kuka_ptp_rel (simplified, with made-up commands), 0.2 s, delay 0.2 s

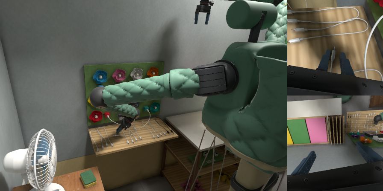R joints -19 135 40 101 -46 93 -144, 659 -338 883, 0 0 -100, 0 100 0, 110. L joints 69 40 -111 93 36 -80 -47, 769 320 48, 32 52 -79, 84 -53 0, 26. Torso joints 901. Base. Camera -402 910 906, 76 -53 -38, -56 -83 5

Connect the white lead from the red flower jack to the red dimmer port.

R: PTP_REL {A1 0.03, A2 -0.02, A3 0.00, A4 0.05, A5 -0.01, A6 -0.01, A7 0.03}
L: PTP_REL {A1 -0.86, A2 -0.58, A3 -0.15, A4 -1.22, A5 -0.48, A6 0.74, A7 0.33}
